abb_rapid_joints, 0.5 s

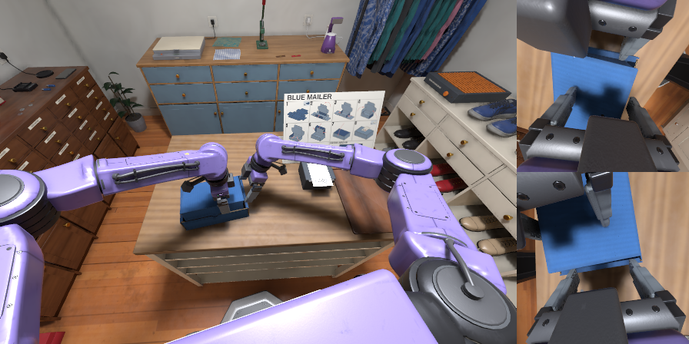R joints 75 42 90 96 -67 -74 -16, 512 -83 939, 2 39 -92, 100 -4 0, 93. L joints 99 17 68 94 -62 -82 6, 480 5 963, 6 -1 -100, -100 4 -6, 94. Torso joints 827. Base. Head -16 52. Camera 120 -20 1537, 59 -17 -79, -27 -96 0
T_ROB_R: MoveAbsJ [75.4,42.1,90.3,96.4,-67.4,-74.1,-16.4], vmax, fine, tool0;
T_ROB_R: g_MoveTo 92.7;
T_ROB_L: MoveAbsJ [99.4,16.6,68.1,93.7,-61.8,-81.8,6.3], vmax, fine, tool0;
T_ROB_L: g_MoveTo 93.9;
Set_torso [827.5];
Set_base [0.0,0.0,0.0];
Set_head [-15.7,52.0];

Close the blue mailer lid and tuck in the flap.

T_ROB_R: MoveAbsJ [78.2,47.2,91.4,100.3,-61.3,-75.4,-11.2], vmax, fine, tool0;
T_ROB_R: g_MoveTo 80.9;
T_ROB_L: MoveAbsJ [103.7,19.6,67.7,107.1,-59.1,-82.3,15.0], vmax, fine, tool0;
